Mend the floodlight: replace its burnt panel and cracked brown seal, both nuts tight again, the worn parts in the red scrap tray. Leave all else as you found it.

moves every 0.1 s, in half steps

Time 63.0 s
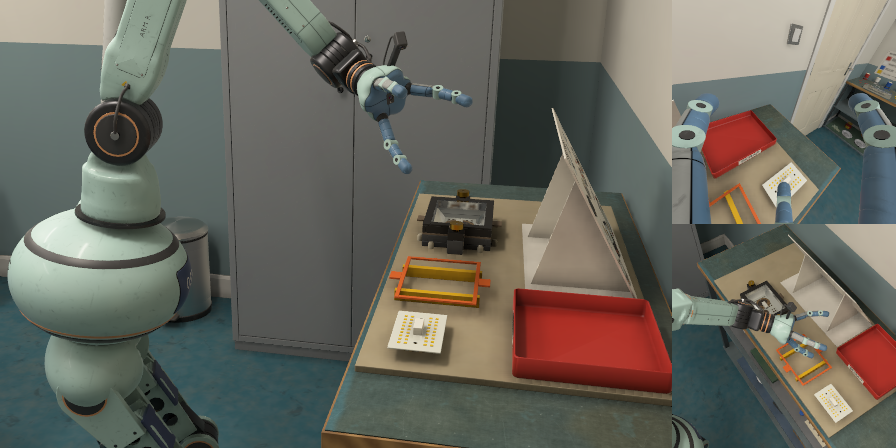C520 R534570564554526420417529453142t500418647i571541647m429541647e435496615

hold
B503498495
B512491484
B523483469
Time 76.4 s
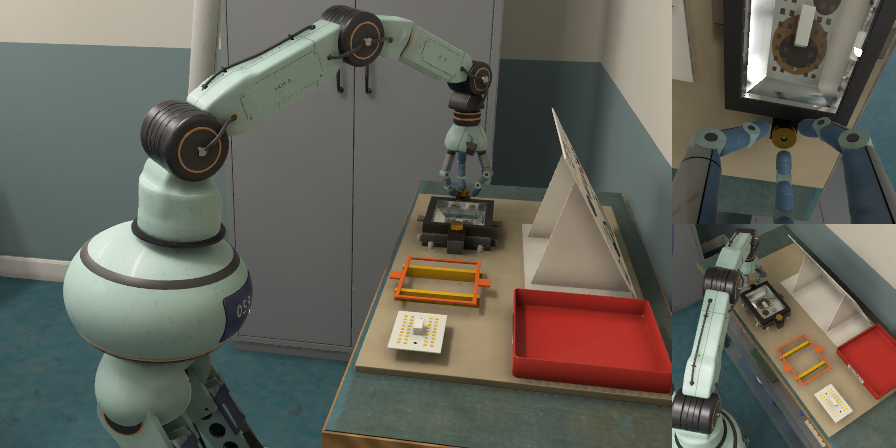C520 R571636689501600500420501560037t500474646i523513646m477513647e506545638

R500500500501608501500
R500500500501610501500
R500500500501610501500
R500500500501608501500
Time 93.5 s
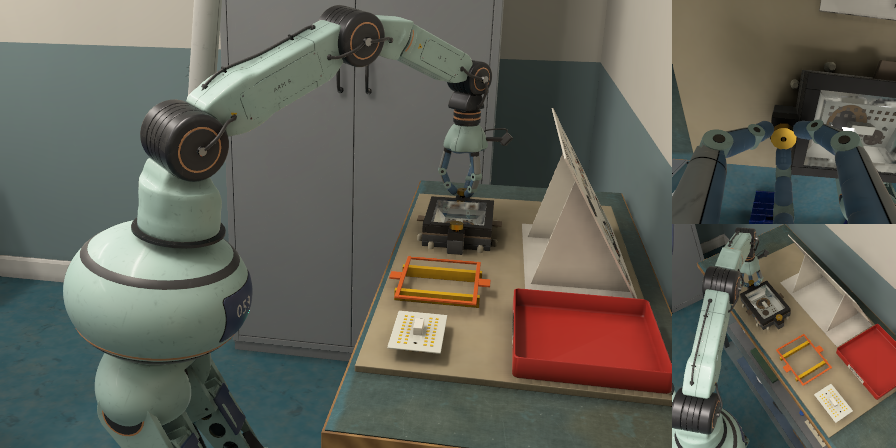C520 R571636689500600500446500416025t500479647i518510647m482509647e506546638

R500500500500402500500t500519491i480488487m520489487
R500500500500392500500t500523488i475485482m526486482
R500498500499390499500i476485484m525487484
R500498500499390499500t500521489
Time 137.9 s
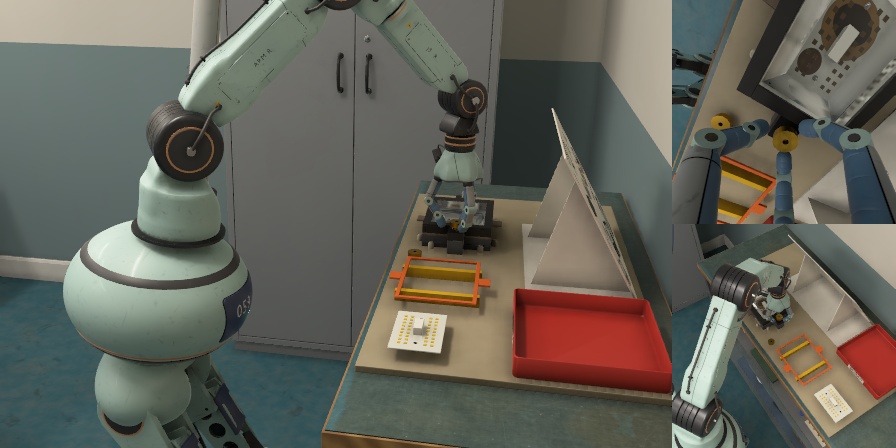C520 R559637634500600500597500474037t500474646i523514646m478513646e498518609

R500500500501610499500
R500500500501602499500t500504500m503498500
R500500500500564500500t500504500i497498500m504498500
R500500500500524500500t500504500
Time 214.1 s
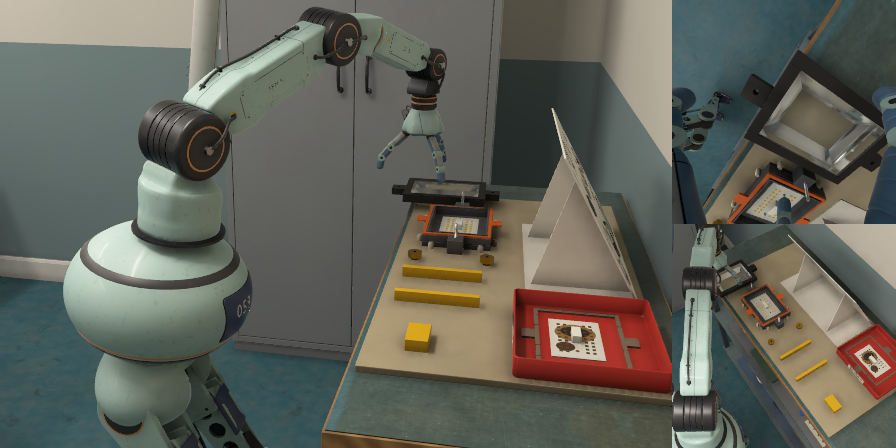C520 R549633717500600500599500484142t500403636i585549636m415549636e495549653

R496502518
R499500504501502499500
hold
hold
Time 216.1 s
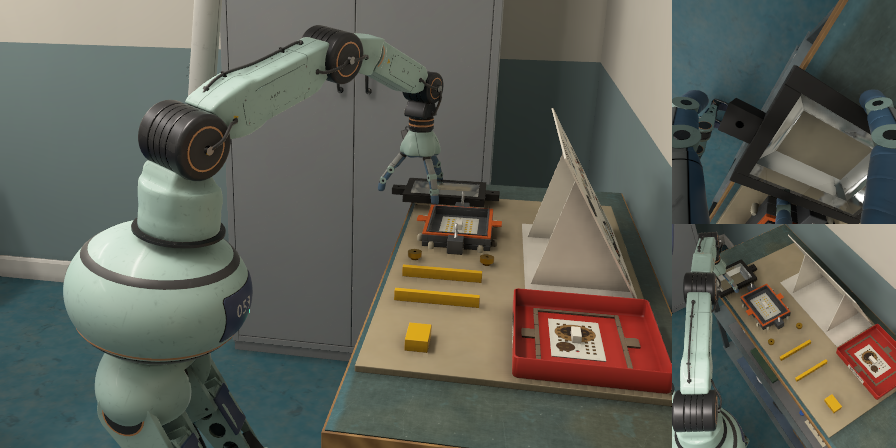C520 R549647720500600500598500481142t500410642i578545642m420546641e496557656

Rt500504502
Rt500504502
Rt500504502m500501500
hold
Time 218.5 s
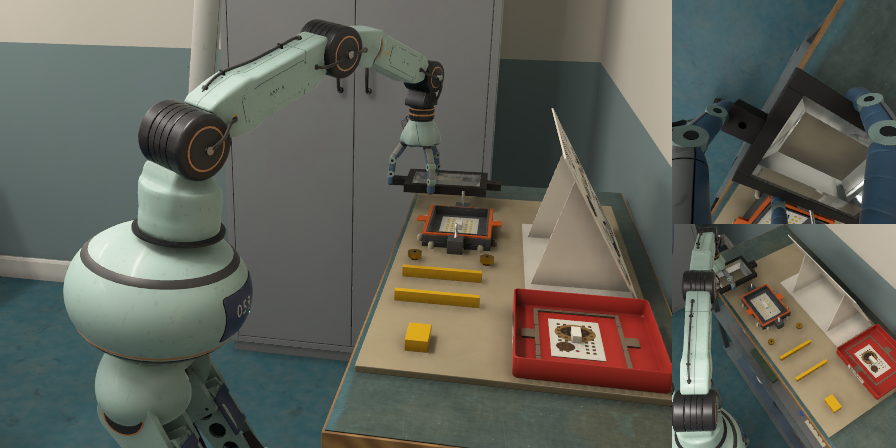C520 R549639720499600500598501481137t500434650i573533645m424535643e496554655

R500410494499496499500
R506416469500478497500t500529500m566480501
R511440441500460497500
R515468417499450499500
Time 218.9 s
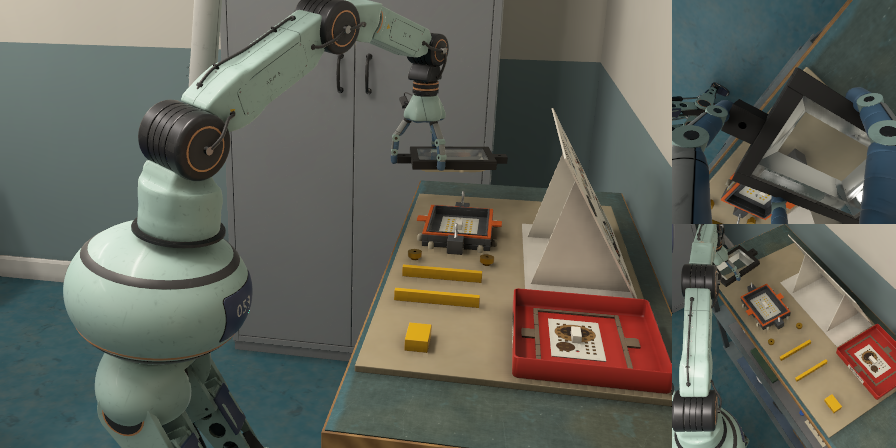C520 R550624711500600500600500502137t500434650i573533645m424535643e494541649

R517488404499444499500t500528500i432480497m567481500
R520496398499440499500
R518496397499436499500
R518498400499434499500
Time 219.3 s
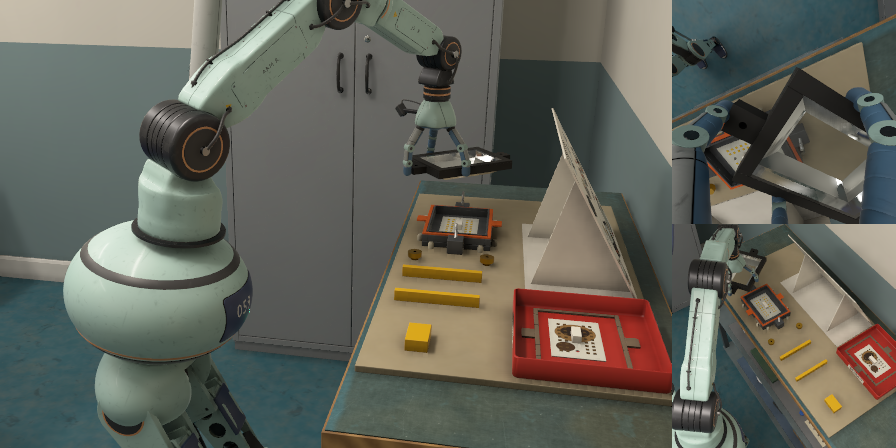C520 R554624689500600500588500547137t500435650i573533645m424535643e495528636

R518498400499432499500t500526500i431481497m567482500
R518498400499434499500
R518496397499434499500
R518496397499438499500
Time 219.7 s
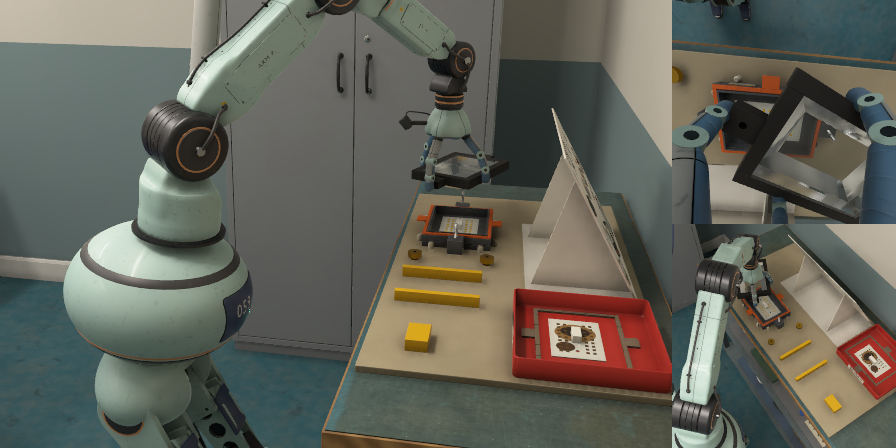C520 R558624667500600500554500584137t500435650i573534645m424536643e495521624

R518498397500442500500t500525501i430482498
R518500400500450500500
R518504408500458497500t500524501i430482497m568483500
R511528441500474497500i430482497
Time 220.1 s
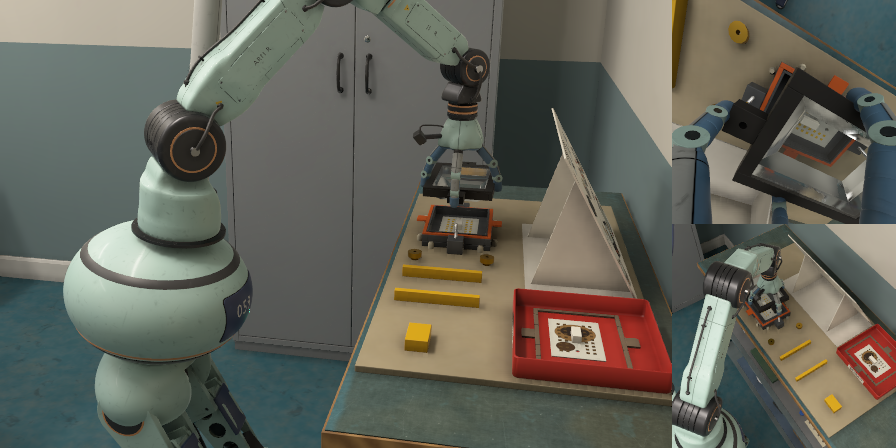C520 R562625646501600500522500598137t500435650i574534645m424536643e495517614

R503550477500488500500t500523501
R500548500i430483497m568484500
R501530501i429483497
R500510500t500522501
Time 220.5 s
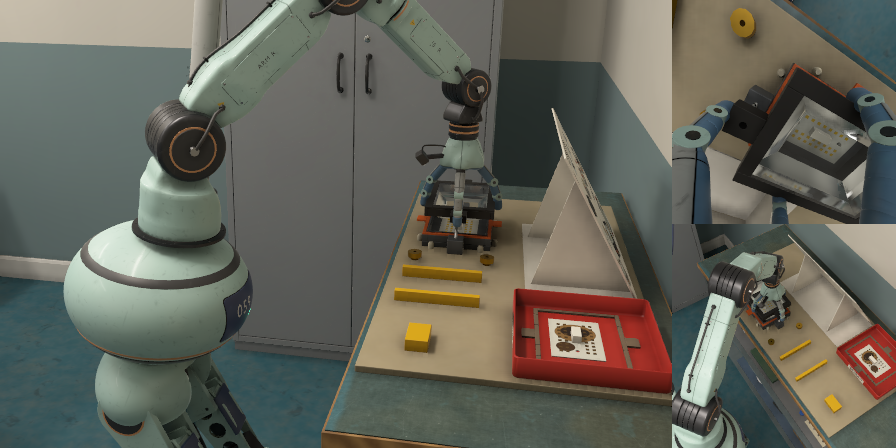C520 R562634645500600499519501598137t500435650i574534645m424536643e499520614

Rm569484500
Rt500521501i429484497
hold
R500500500503500500500m569485500
R497504500t500520501
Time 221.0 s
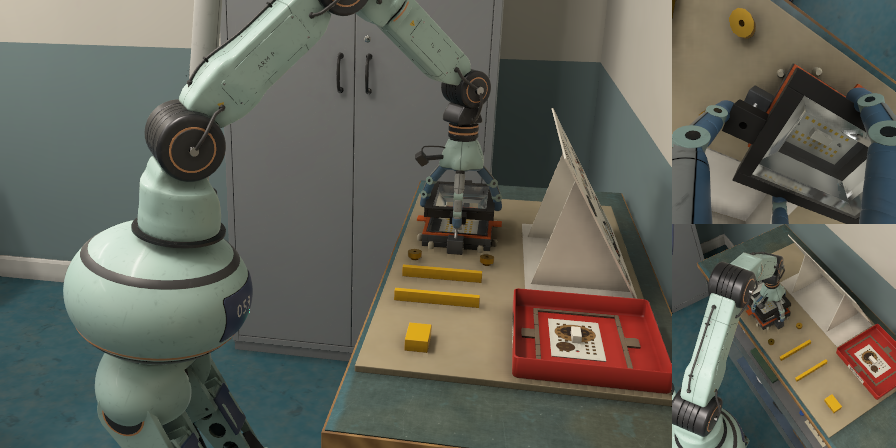C520 R562634645500600499519501598137t500435650i574534645m424536643e499520614

R496510499i428485497
R497512500501500501500t500519501
R500512500
R500506500503500500500m570486500
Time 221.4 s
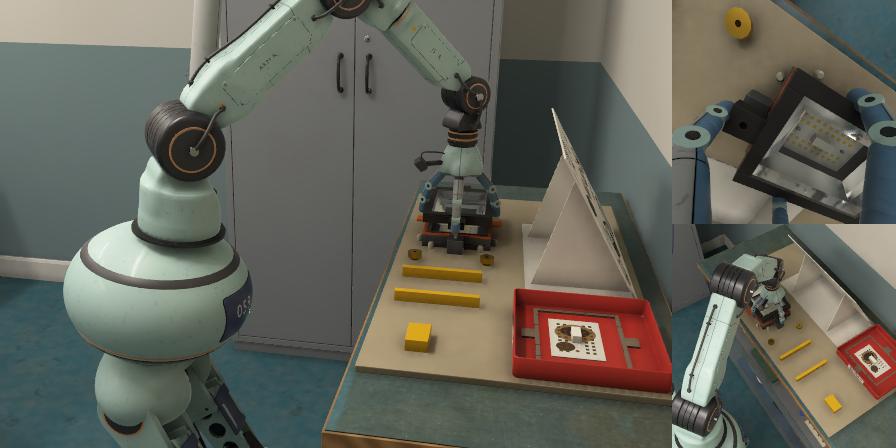C520 R562637645499600499519501598138t500435650i573534645m424536643e500522614

hold
hold
R500498500
hold
R500506500
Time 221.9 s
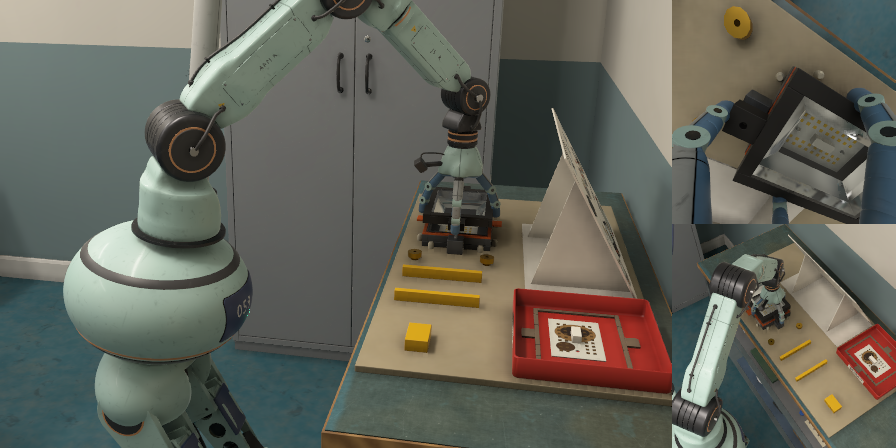C520 R562638645499600500519501598138t500435650i573534645m424537643e500522614

R500518500
R500526500
R500526500
R500516500
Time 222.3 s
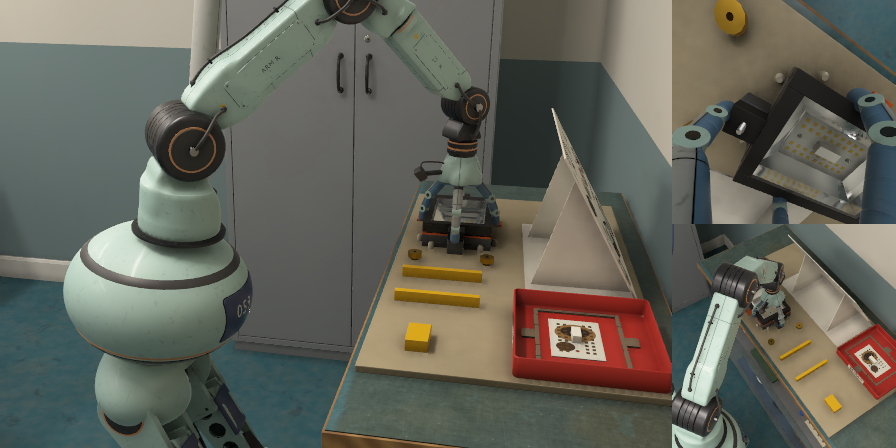C520 R562643645499600500519501598138t500435650i573534645m424537643e502524615

hold
Rm570486499
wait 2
R500504500501500499500t500509501i459489506m539490507
Rt500499500i500500501m500500501
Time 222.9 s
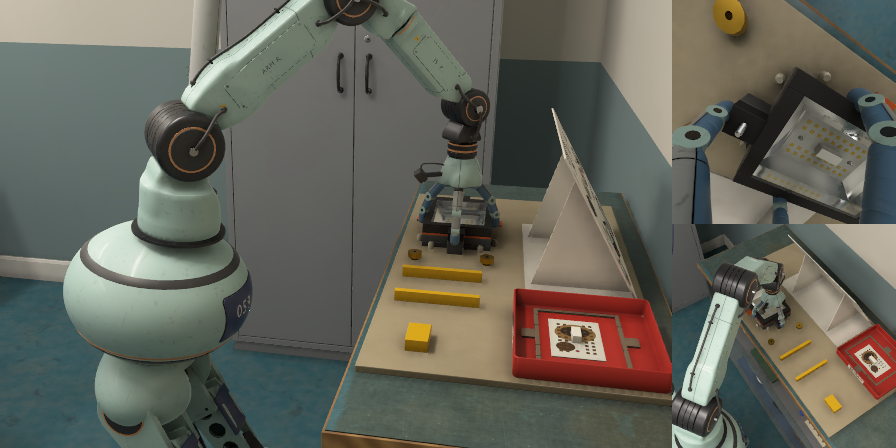C520 R562643645499600499520501598138t500435650i574534645m424537643e503525616

Rt500498500i501501500m498501500
Rt500497501i502502500m497502500
Rt500486497i504506498m496505498
Rt500474488i512512490m491510491
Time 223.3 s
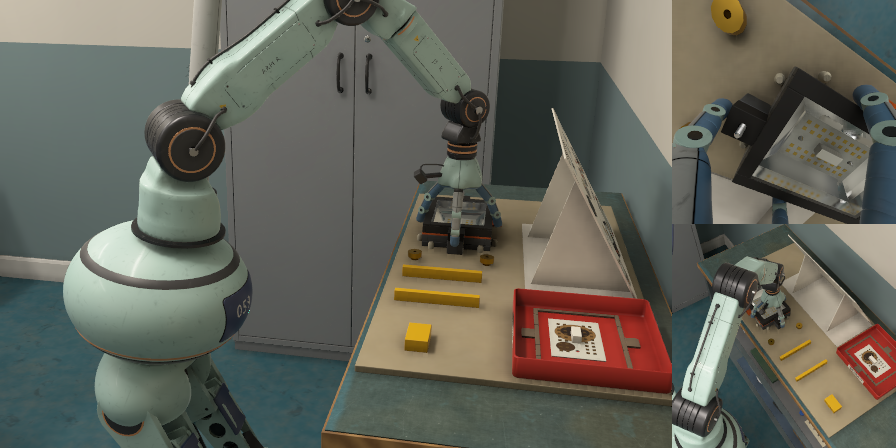C520 R562643645499600500520500598142t500428650i579538643m418540642e503525615

Rt500477488i511512489m492510491
Rt500486491i504508494m498506496
Rt500494496i498503499m502502500
Ri497500502m503500502
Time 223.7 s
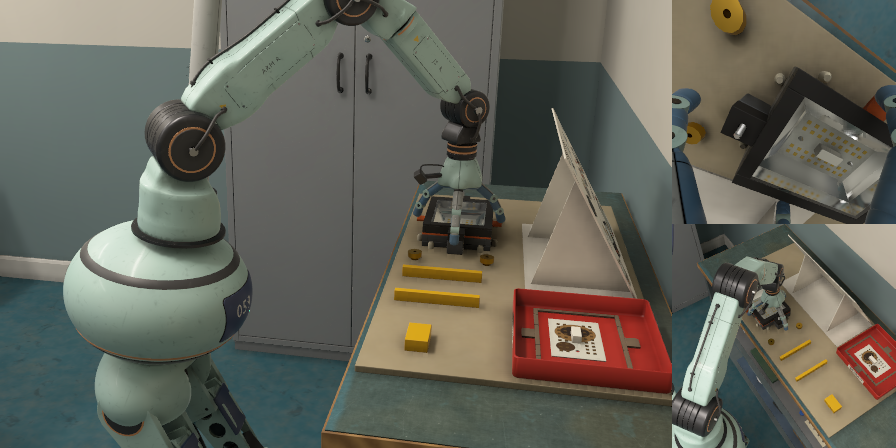C520 R562644645499600500520500598142t500405638i586549635m414549635e503525615

Ri498499502
Rm501500501
R500494500m501500501
R499480501
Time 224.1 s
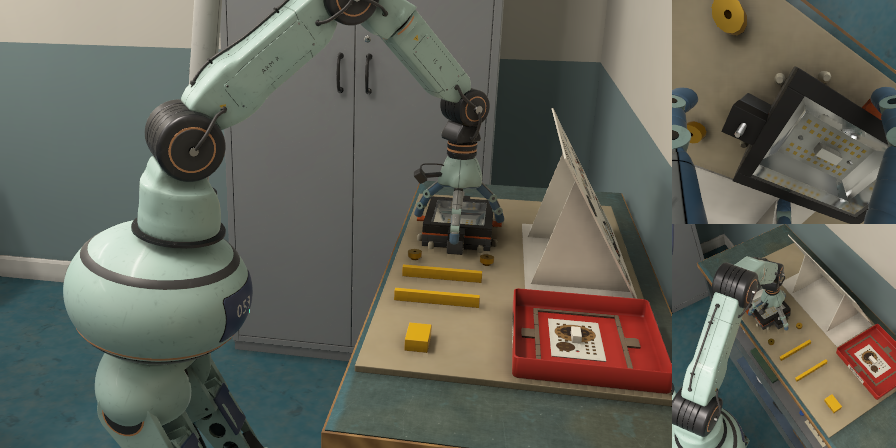C520 R562643645499600500520500598142t500403637i584548637m415549637e502524615

R499464501t500511508i489494508m511494508
R499454499m512493509
R499454499500492500500t500512507i489494508m511493508
R496456496500478500500t500510503i490494504m511494504
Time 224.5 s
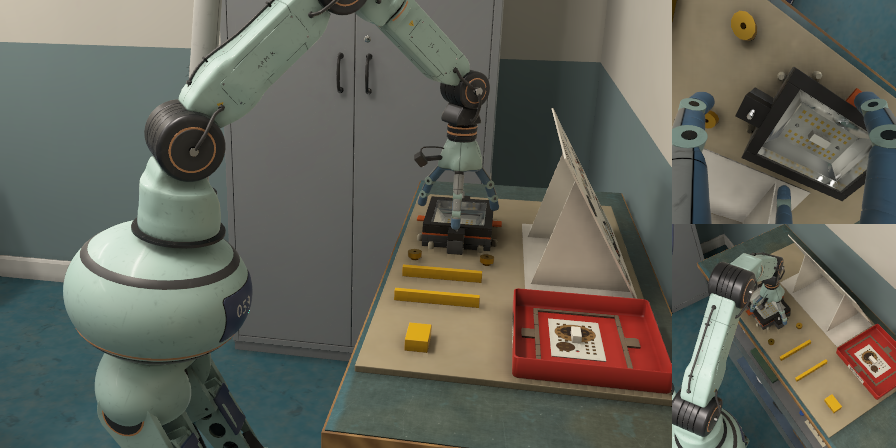C520 R561633645500600500515500599142t500416645i574542645m427542645e499520614

R491464492499464501500t500508502i490494502m511493502
R487478487499458501500t500505501i490495501m511494501
R483490486500456500500t500503500i489494500m510494500
R480494483500454500500t500505500i490494500m510495500
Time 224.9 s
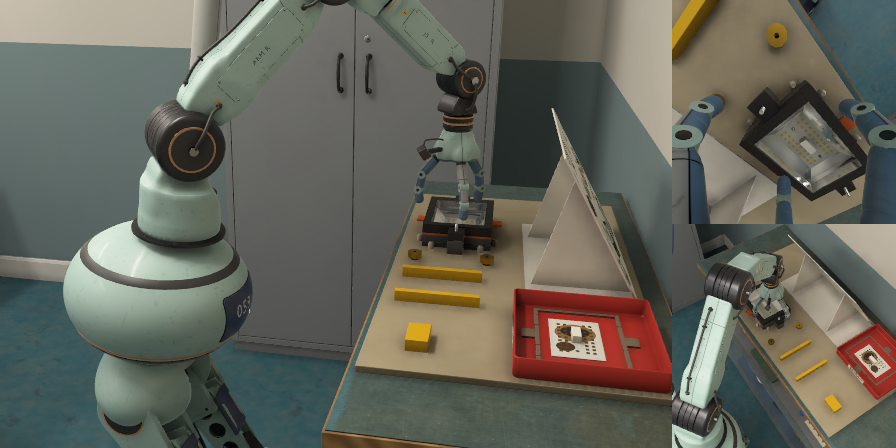C520 R558629642499600500483500599126t500424647i560534647m441534647e495516612

R477498480500454500500t500510500i490494500m509495500
R477500480500454500500t500510500i490494500m510494500
R479500482500456500500t500509500i490494500m510494500
R482500482500456500500t500508500i490494500m510494500
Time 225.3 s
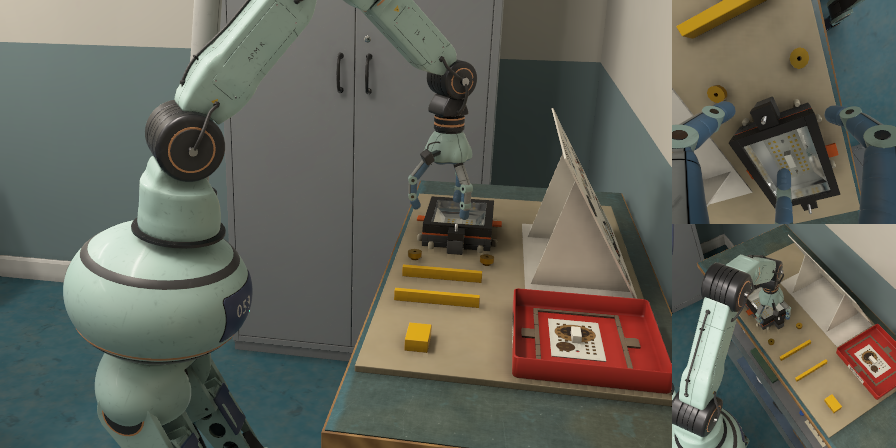C520 R553629638500600500451500587099t500436647i547527647m453527647e492512609

R480500483500454500500t500508500i490494500m510494500
R480500483500454500500t500509500i489494500m510494500
R480500483500454500500t500510500i489494500m510494500
R479500482500454500500t500510500i489494500m511494500
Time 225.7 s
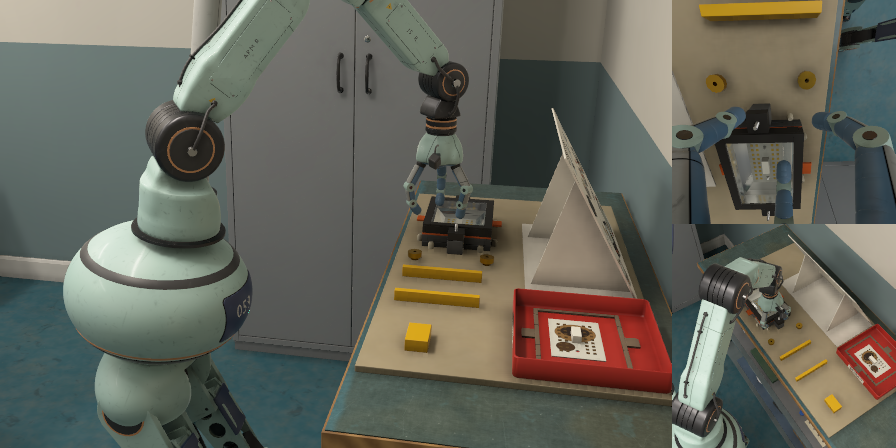C520 R549629634500600500424500565073t500448647i535520647m465520647e489510607

R480500480500456500500t500509500i489494500m511494500
R480500480500456500500t500511500i491495500m506496500
R479500482500454500500t500512500i495497500m505497500
R479500482500454500500t500512500i497498500m504498500
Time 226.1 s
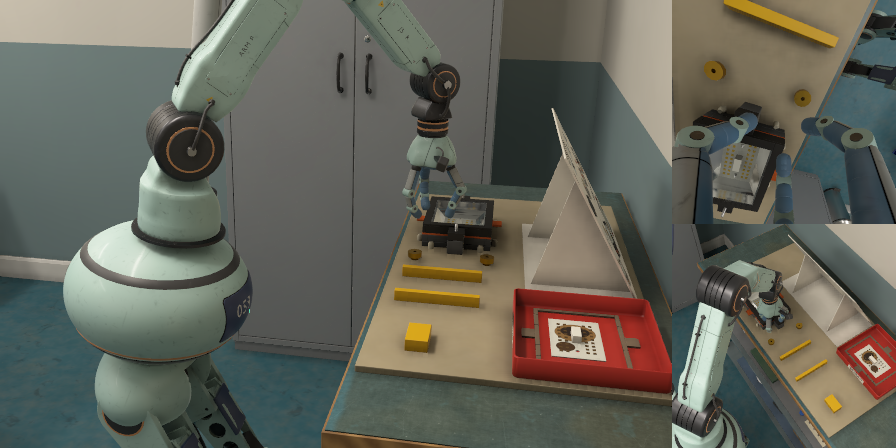C520 R545628630500600500406500535050t500461647i525515647m473515647e486507604

R477500480500454500500t500513500
R474500477500454500500t500510497i486492495m514492495
R474504477501456499500t500505500i499500500m501500500
R480516480501456499500t500501500
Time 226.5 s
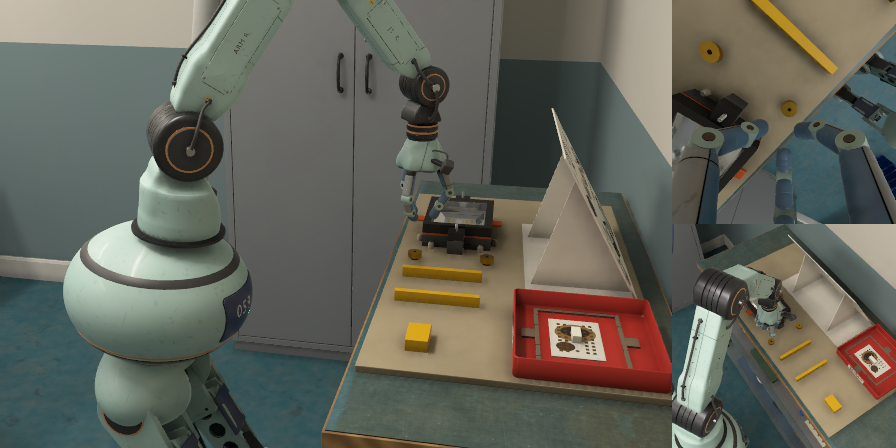C520 R539629625500600501400500502033t500472646i519511645m480512646e483505602

R487524487500468500500i506504502
R494530494499484501500
R500524500
R500512500i501500500m499500500
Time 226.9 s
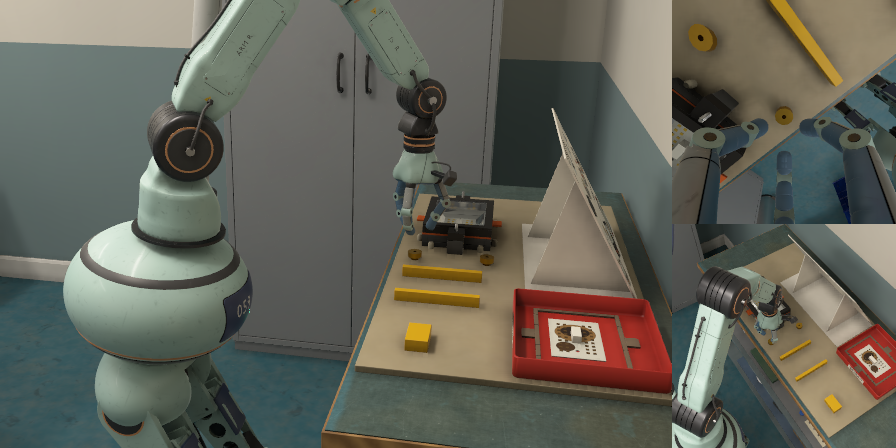C520 R538635624500600501400500491039t500472646i524514647m477514647e485506602

hold
hold
R499516501
R499532501
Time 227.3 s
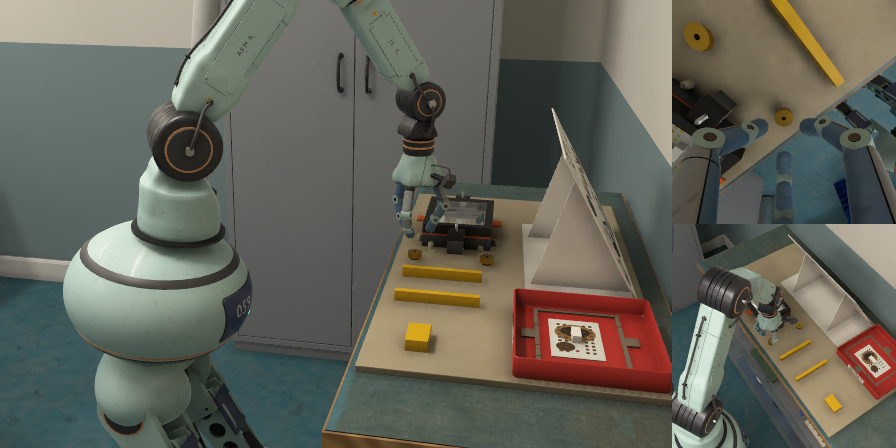C520 R538637624500600501400500491040t500472646i524514647m476514647e486507603

R499550501
R500560500
R500552500
R500534500
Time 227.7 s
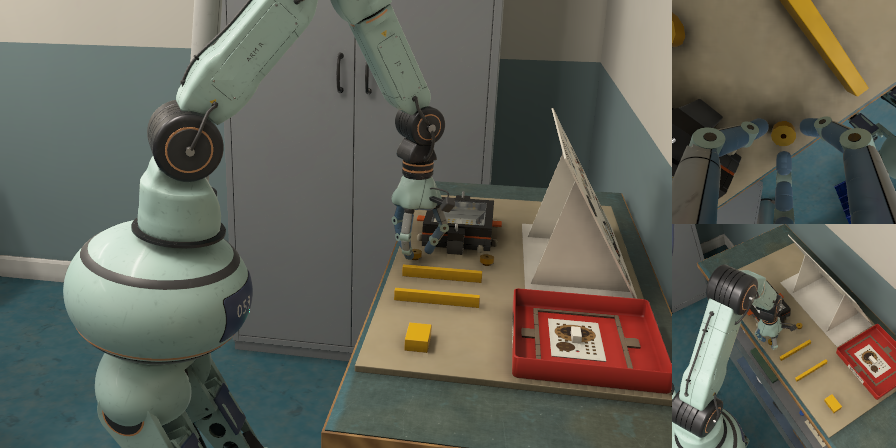C520 R538648625499600501400499491040t500472646i524514647m476514647e493512605

R499516499
hold
R500500500
Rt500505500i496498500m505497500
hold
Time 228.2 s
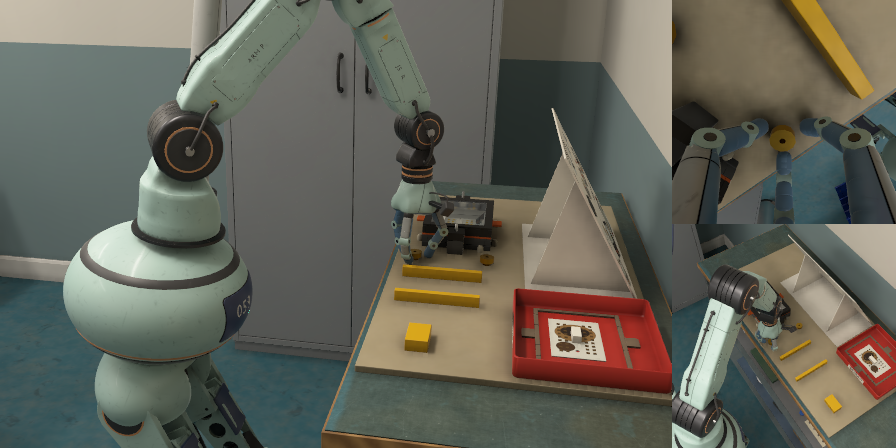C520 R538649624500600501400500491038t500473647i524514647m477513647e494513605

Rt500505500i496498500m505497500
Rt500505500i496497500m505497500
Rt500505500i496497500m505497500
Rt500505500i496497500m505497500
